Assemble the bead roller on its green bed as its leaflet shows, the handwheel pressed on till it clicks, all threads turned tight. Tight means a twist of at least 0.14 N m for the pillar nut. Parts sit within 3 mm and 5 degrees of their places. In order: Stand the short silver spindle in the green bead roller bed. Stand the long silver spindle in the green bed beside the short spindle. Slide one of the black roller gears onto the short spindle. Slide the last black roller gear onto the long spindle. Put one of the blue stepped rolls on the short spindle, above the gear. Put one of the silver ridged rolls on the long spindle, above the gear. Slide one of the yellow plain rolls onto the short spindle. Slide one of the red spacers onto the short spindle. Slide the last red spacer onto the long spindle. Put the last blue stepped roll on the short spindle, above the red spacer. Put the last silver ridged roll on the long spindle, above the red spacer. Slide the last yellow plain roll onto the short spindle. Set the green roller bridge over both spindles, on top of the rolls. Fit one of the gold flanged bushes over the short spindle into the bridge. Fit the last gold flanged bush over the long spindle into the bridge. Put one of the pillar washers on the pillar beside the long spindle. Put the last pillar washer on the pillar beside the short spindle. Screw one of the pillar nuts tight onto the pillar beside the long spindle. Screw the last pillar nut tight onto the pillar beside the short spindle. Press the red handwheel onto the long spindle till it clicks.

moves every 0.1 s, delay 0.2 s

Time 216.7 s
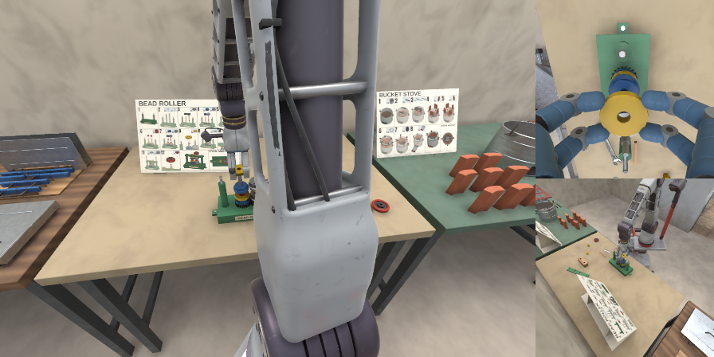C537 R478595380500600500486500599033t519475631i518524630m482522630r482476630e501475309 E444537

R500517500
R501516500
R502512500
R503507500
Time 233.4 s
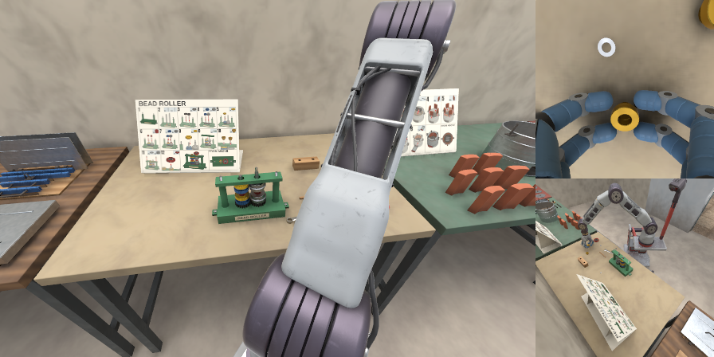C537 R588632412500600500486500599017t518483630i518516631m482516631r482485631e552508349 E444537

Rt500504500i500495500m500495500r500505500
Rt500504500i500495500m500495500r500505500
Rt500504500i500495500m500495500r500505500
Rt500504500i500499500m500495500r500503500
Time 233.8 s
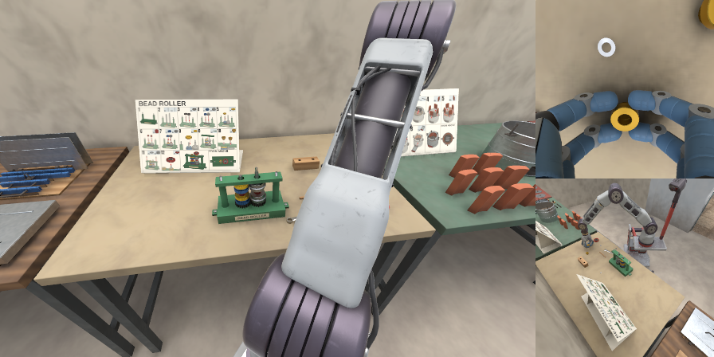C537 R588632412500600500486500599006t518488631i518510631m482510631r482490631e552508349 E444537

Rt500504500m500495500r500500499
Rt500500499i500497498m500497498r500503498
Rt500502497i500493496m500495496r500506496
Rt500503497i500490495m500493495r500510495
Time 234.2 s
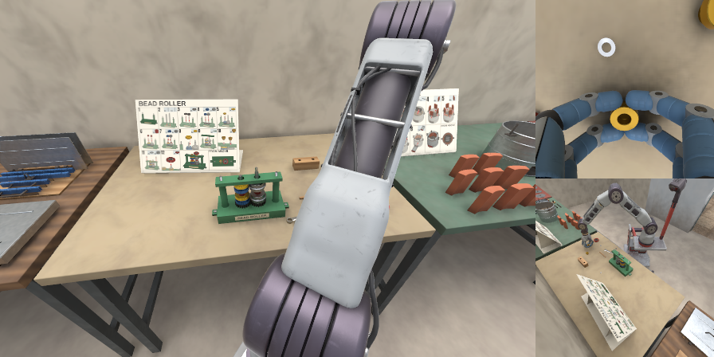C537 R588632412501600500486500599002t518491631i518509631m482506632r482491631e552508349 E444537

Rm500493495
R500498500t500505498i500492496m500492496r500509496
R500493500
R498485499
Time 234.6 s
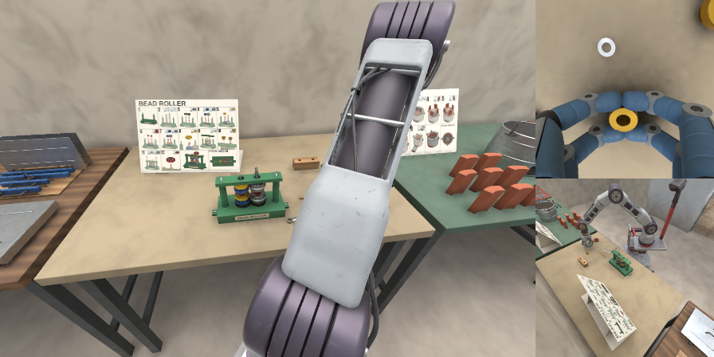C537 R588632412500600500486500599000t518491630i518505629m482506630r482493630e552508349 E444537

R488476496i500494497m500493496r500508496
R475468493t500503499i500495498m500494497r500507497
R460465488
R450466485i500494497r500507496
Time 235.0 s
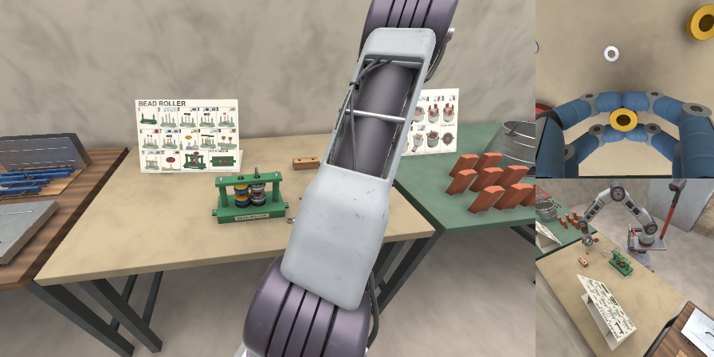C537 R582623410501600500486500599000t518491630i518505630m482506630r482493631e547501344 E444537

R443469483r500507496
R442472483500500501500t500504498m500493496r500508496
R441474482t500505497i500493496m500492495r500509495
R440475482i500492496m500491495
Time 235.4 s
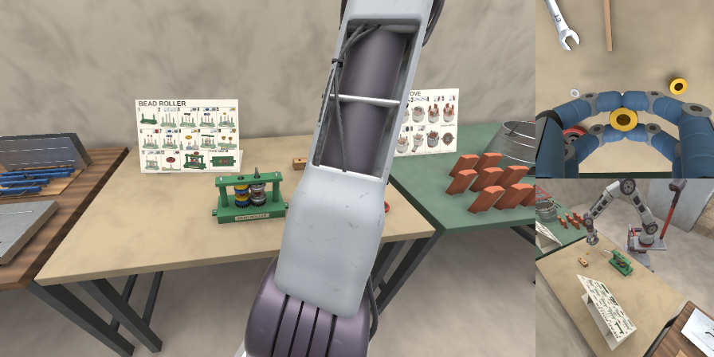C537 R560609403501600501486500599000t519491630i518505630m482506631r482494631e533488333 E444537

R440476482r500509495
R440477483t500505497
R440477483i500492495
R439478483
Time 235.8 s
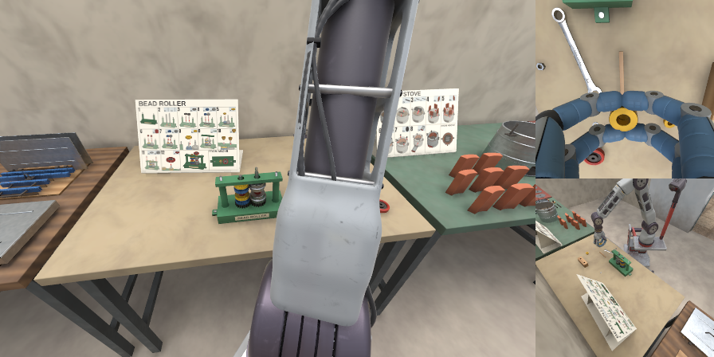C537 R535599396501600501486500599000t519492630i518505630m482506631r482494631e520480321 E444537

R439478482
R439479482
R439479482m500491495r500509495
R439481483
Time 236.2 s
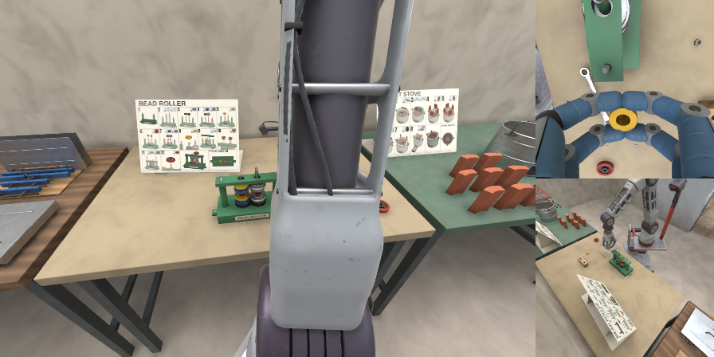C537 R509590388501600501486500599000t519492630i518504630m482506631r482494631e511475309 E444537

R444482484
R452485487
R466489491
R478494495
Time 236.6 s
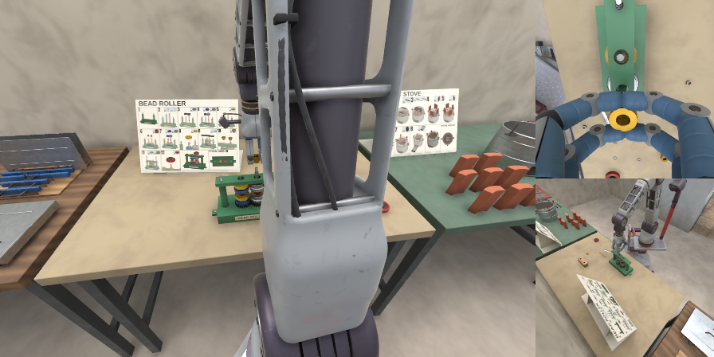C537 R486582381501600500486500599000t519492630i518504630m482506630r482494631e506473301 E444537

R490497497
hold
hold
hold
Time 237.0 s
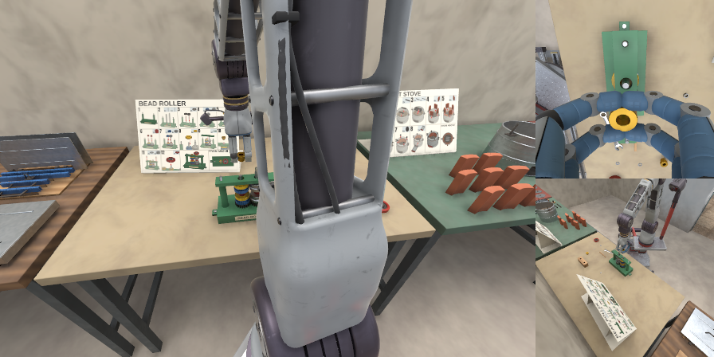C537 R480581380500600500486500599000t519492630i518504630m482506630r482494631e505473300 E444537

R499507501
R497515501
R495523502500499500500
R495527502
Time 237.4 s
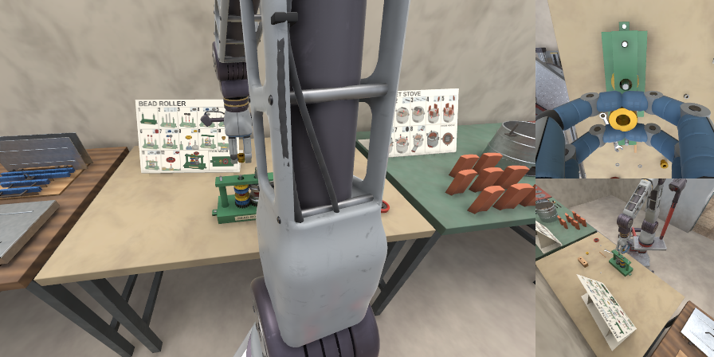C537 R480584380500600500486500599000t519492630i518504630m482506630r482494631e504473302 E444537

R496525502
R498520500
R500514500
R500511501
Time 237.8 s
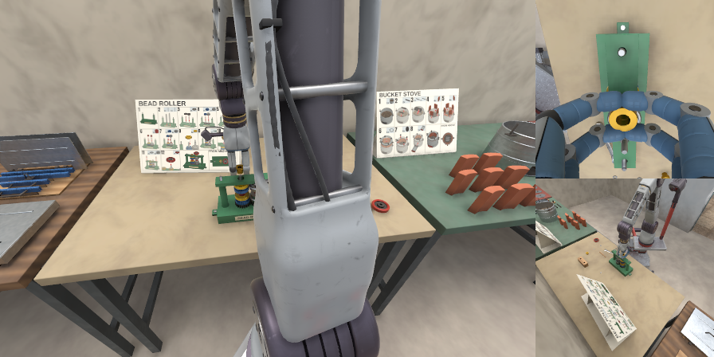C537 R478594380500600500485500599000t519492630i518504630m482506630r482494631e502475308 E444537

R500508501
R500506500
R500503502
R500502503i500493496
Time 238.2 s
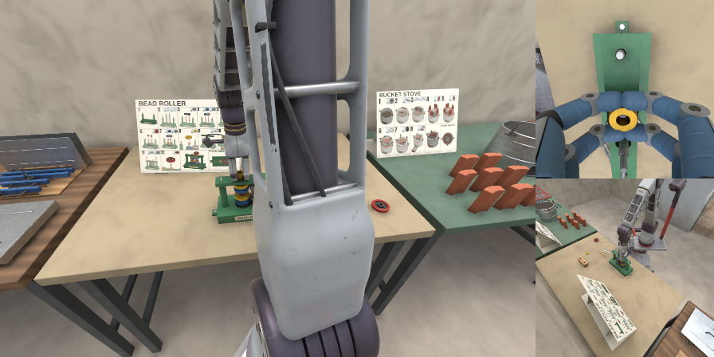C537 R478597381500600500485500599000t519492630i518504630m482506630r482494631e501476310 E444537

R498502502
R497502499
R498502497
R501503496
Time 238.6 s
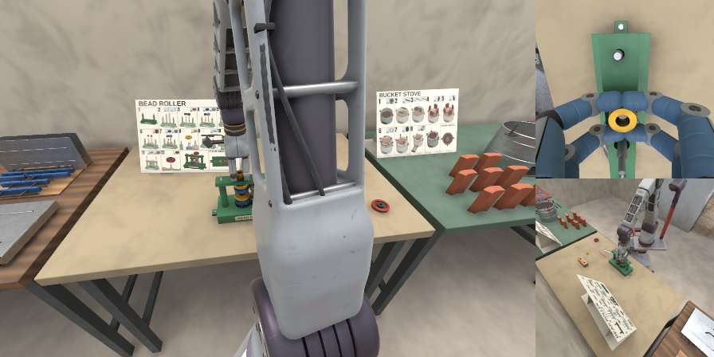C537 R478598381500600500485500599000t519492630i518504629m482505630r482494630e501476311 E444537

R503503497
R504502499
R503502501
R502501503t500504498i500494497m500492496r500508496
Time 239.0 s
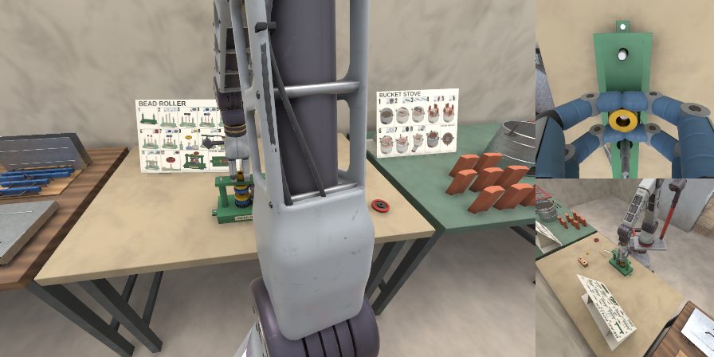C537 R479598380500600500485500599000t519492630i518504629m482506631r482494631e501476310 E444537

R499500504i500493497m500491495r500509495
R497500503i500494497m500492496r500508496
R497501501i500493496m500491495r500509495
R499501499t500505497
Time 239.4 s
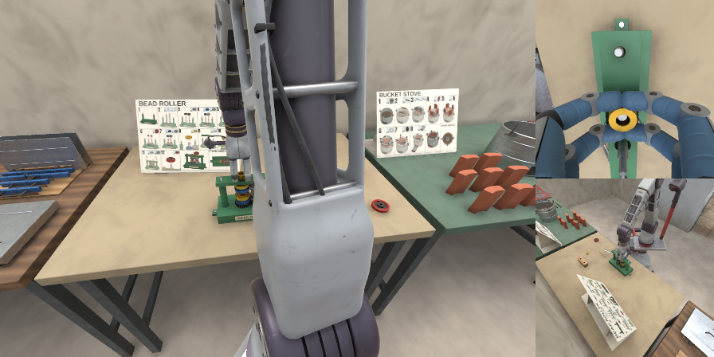C537 R479598381500600500485500599000t519492630i518504630m482505631r482494631e501476311 E444537

R500502498
R500502499
hold
R499501500r500510495
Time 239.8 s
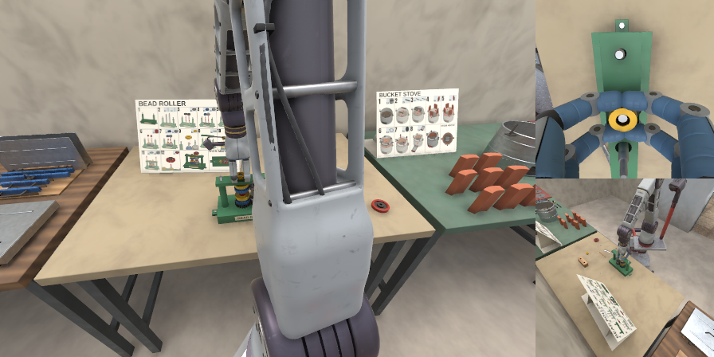C537 R478599381500600500485500599000t519492630i518504630m482505631r482494631e501476311 E444537

hold
hold
hold
Rt500503498i500495497m500493496r500507496
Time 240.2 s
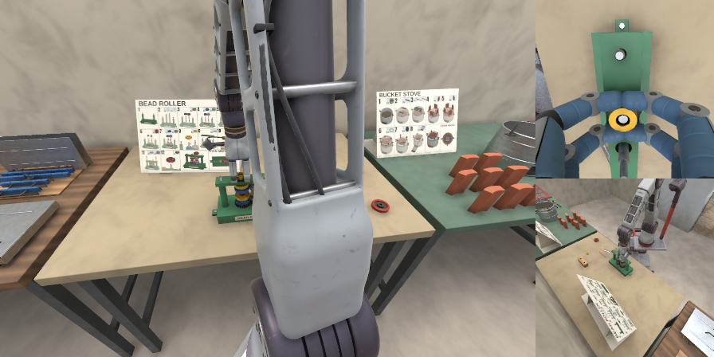C537 R478599381500600500485500599000t519492630i518504630m482505631r482494631e501476311 E444537

Rt500497499i500504499m500502498r500499498
Rt500490501i500513501m500512500r500489500
R500500500t500487502i500517501m500515500r500485500
Rt500487503i500516501m500515501r500485501
Rt499490501m500508500
Ri500503500m500503500r500497500
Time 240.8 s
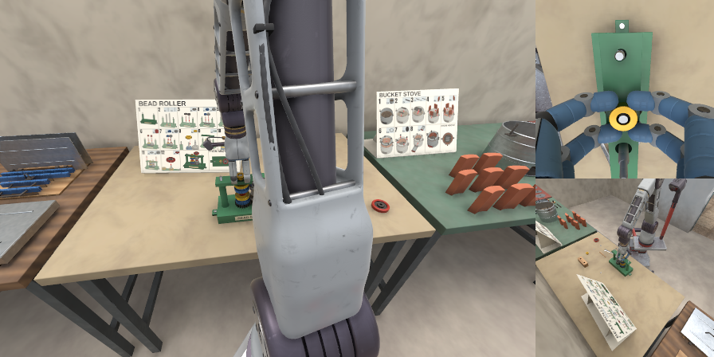C537 R478599381500600500485500599017t519483630i518516631m482516630r482484630e501476311 E444537

hold
Rr500501500
Rt500500501i500499500r500501500
Rt500501500
